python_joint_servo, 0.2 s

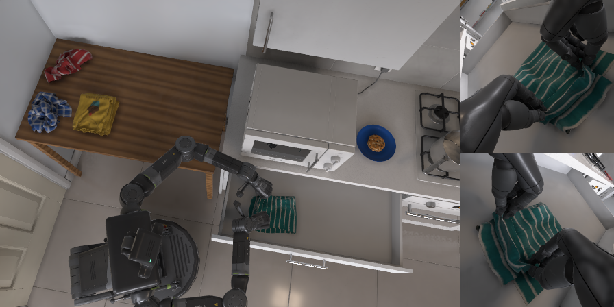R joints 98 12 -96 86 51 -70 73, 598 40 807, 4 -1 -100, 99 16 3, 0, tips 16 42 123, 23 54 127, 3 46 124, -13 47 122, -28 49 109. L joints 84 39 -73 80 78 -55 -3, 643 155 807, 4 -2 -100, -75 66 -4, 0, tips 15 -45 125, 22 -54 127, 3 -50 126, -13 -47 122, -27 -49 109. Torso joints 177. Base. Camera 329 -145 2441, 12 32 -94, 97 -23 5
right.servo_j([1.711, 0.214, -1.677, 1.495, 0.890, -1.213, 1.281])
right.gripper.move(0.000)
right.move_thumb(0.016, 0.042, 0.123)
right.move_index(0.023, 0.054, 0.127)
right.move_middle(0.003, 0.046, 0.124)
right.move_ring(-0.013, 0.047, 0.122)
right.move_little(-0.028, 0.049, 0.109)
left.servo_j([1.462, 0.675, -1.268, 1.398, 1.355, -0.964, -0.053])
left.gripper.move(0.000)
left.move_thumb(0.015, -0.045, 0.125)
left.move_index(0.022, -0.054, 0.127)
left.move_middle(0.003, -0.050, 0.126)
left.move_ring(-0.013, -0.047, 0.122)
left.move_little(-0.027, -0.049, 0.109)
torso.move(0.177)
base.move(0.000, 0.000, 0.000)

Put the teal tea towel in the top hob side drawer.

right.servo_j([1.706, 0.218, -1.681, 1.502, 0.889, -1.222, 1.291])
right.move_thumb(0.020, 0.075, 0.105)
right.move_index(0.018, 0.027, 0.114)
right.move_middle(0.005, 0.039, 0.120)
right.move_little(-0.028, 0.050, 0.109)
left.servo_j([1.463, 0.678, -1.279, 1.398, 1.353, -0.961, -0.047])
left.move_thumb(0.021, -0.084, 0.103)
left.move_index(0.018, -0.027, 0.113)
left.move_middle(0.005, -0.039, 0.120)
left.move_little(-0.027, -0.050, 0.109)
